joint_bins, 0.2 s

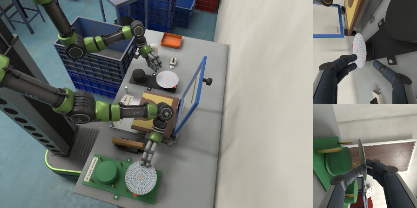R joints -14 30 51 -45 -104 115, 564 -307 924, -24 -97 1, 0 1 100, 0, tips 0 -5 144, 12 7 146, -12 6 146. L joints 23 0 104 20 -94 -62, 552 258 893, 65 -59 -48, -36 32 -88, 36, tips 0 27 145, 12 -26 146, -12 -26 146. Torso joints 650. Base. Camera 611 -550 1761, -3 54 -84, 99 10 3

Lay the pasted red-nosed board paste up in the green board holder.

128 128 128 128 128 128 0 128 128 128 128 128 128 128 128 128 128 128 126 128 129 127 74 128 128 128 128 128 128 128 128 128 128 128 128 128
